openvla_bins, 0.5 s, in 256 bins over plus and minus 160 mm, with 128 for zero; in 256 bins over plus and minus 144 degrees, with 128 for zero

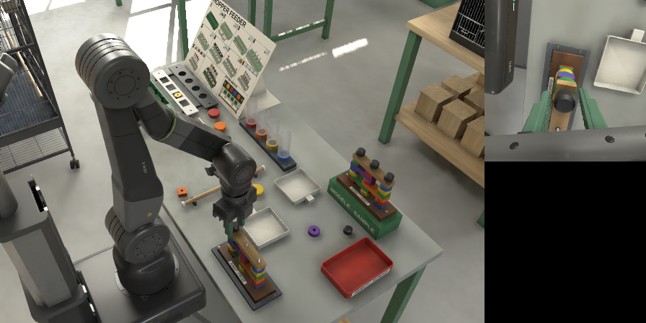R -19 166 1249, -2 71 71, 67 -52 53, 35. Base. Camera 1143, 1 -70 -71

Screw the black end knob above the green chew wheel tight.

128 128 128 128 131 131 0 128 128 128
